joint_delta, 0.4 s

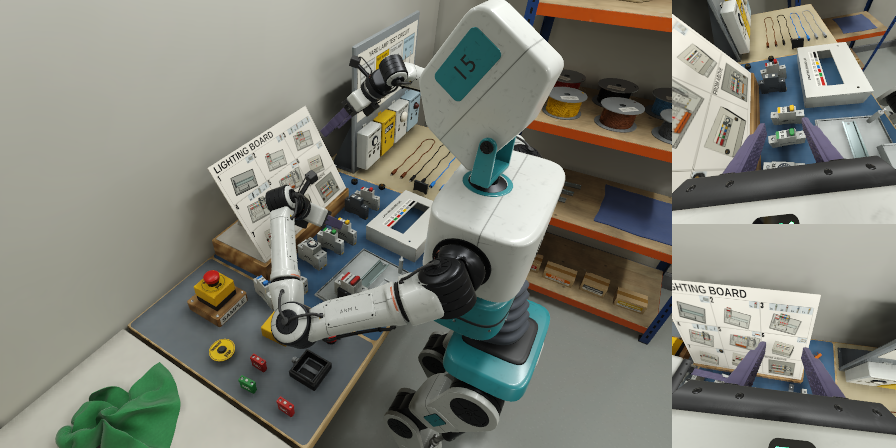R joints 104 41 -70 105 -106 91 61, 566 -159 318, 66 10 -74, 4 -99 -10, 66. L joints 61 32 -50 96 -86 79 -37, 478 8 122, -2 -70 -72, -100 3 0, 66. Torso joints 337. Base. Camera -84 799 926, 43 -63 -65, -84 -55 -2

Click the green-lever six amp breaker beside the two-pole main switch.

L460489474500456453498500
